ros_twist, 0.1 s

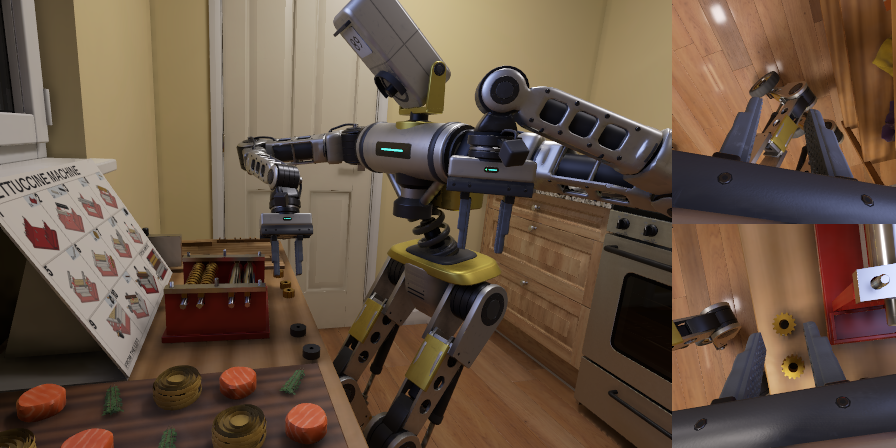R 345 -36 52, 14 44 -89, 95 -30 0, 36. L 220 340 197, 0 0 -100, 64 -77 0, 40. Base. Camera 709 703 341, -53 -82 -22, -84 54 5

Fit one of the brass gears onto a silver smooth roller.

right_twist: {linear: {x: 0.000, y: 0.000, z: 0.000}, angular: {x: 0.00, y: 0.00, z: 0.00}}
right_gripper: {position: 0.036}
left_twist: {linear: {x: 0.000, y: 0.000, z: 0.000}, angular: {x: 0.00, y: 0.00, z: 0.00}}
left_gripper: {position: 0.040}
cmd_vel: {linear: {x: 0.000, y: 0.000}, angular: {z: 0.00}}
